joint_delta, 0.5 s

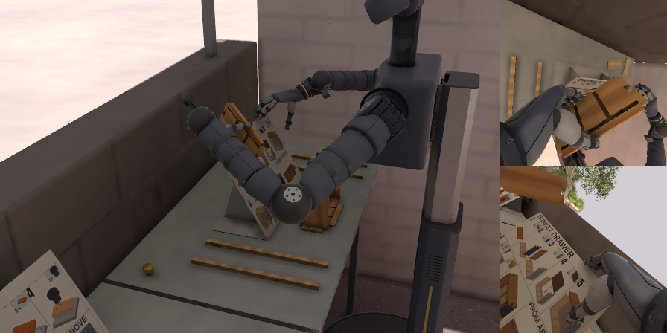R joints 35 63 -42 136 42 -42 33, 476 -131 254, 37 31 -88, 69 54 48, 96, tips 15 -12 123, 21 104 125, 4 107 125, -13 107 121, -27 103 103. L joints 46 59 -26 100 116 -94 85, 451 217 340, -44 -88 -17, -48 7 87, 85, tips 15 2 125, 21 -98 126, 3 -98 125, -13 -97 122, -28 -95 106. Torso joints 778. Base. Camera -100 1506 946, 34 -83 -45, -93 -37 -3

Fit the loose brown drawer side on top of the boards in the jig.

R500500500500499500500500t500500500i500502500m500500499r500501500l500501499 L257526519621581683545485t500471500i500518502m500507500r500507501l500500500
